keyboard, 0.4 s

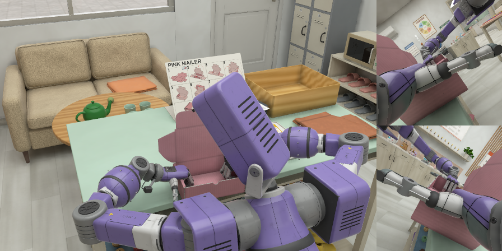R 149 859 1095, -30 94 -17, -92 -33 -22, 15, tips 122 1 31, 20 32 95, 3 31 97, -10 40 102. L -3 855 1055, 43 89 14, -85 46 -25, 14, tips 122 -2 32, 19 -31 96, 6 -31 104, -10 -34 97. Base. Camera 1679, 0 48 88, 100 1 0

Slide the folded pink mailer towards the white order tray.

R> d3 r4 w1 i1 j6 x2 thumb 0 -1 1 index -1 -1 -1 ring 1 -4 -3 L> a1 r6 x2
